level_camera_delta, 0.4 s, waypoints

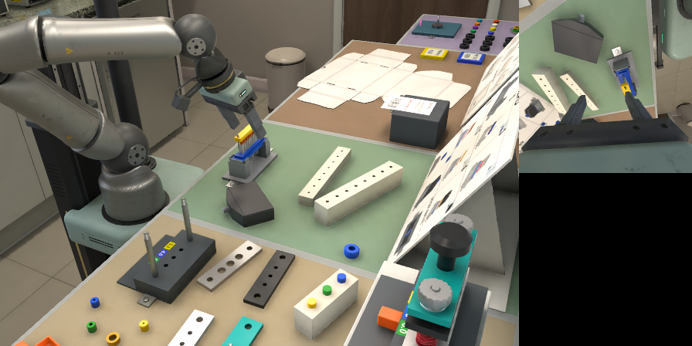R -54 481 930, 34 92 22, -67 7 73, 72. Camera 623, -3 54 84, 100 6 0

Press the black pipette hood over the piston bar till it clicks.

R499528447522526474532
